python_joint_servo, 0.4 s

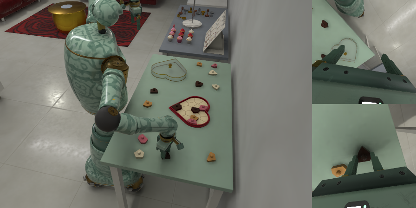R joints 84 116 -110 122 -123 72 44, 197 -522 898, -1 1 -100, -82 -57 0, 38. L joints 169 60 -137 123 164 -113 86, 334 300 1220, 0 0 -100, 0 100 0, 110. Torso joints 358. Base. Camera -114 -1129 1842, 29 68 -67, 92 -38 1
right.servo_j([1.465, 2.019, -1.923, 2.136, -2.143, 1.261, 0.768])
right.gripper.move(0.038)
left.servo_j([2.952, 1.045, -2.385, 2.140, 2.855, -1.970, 1.505])
left.gripper.move(0.110)
torso.move(0.358)
base.move(0.000, 0.000, 0.000)

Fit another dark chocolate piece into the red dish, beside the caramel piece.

right.servo_j([1.465, 2.017, -1.924, 2.134, -2.142, 1.260, 0.768])
right.gripper.move(0.000)
